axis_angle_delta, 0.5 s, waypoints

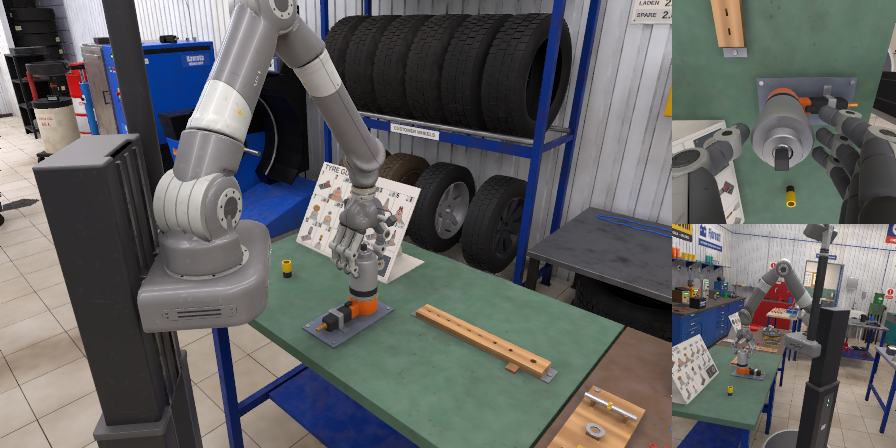R 387 311 161, -1 0 -100, -81 -58 1, 86, tips 0 -57 176, 30 51 178, 0 52 178, -30 51 178. Base. Camera 229 -784 752, 8 91 -40, 100 -9 -2

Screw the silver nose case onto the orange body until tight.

position: 0.1 -0.1 0.0; rotation: 0.00 0.00 1.00 41.7; gripper: 8.2; thumb: 0.0 0.3 0.0; index: 0.0 0.0 0.0; middle: 0.0 0.0 0.0; ring: 0.0 0.1 0.0
base: 0.0 0.0 0.0
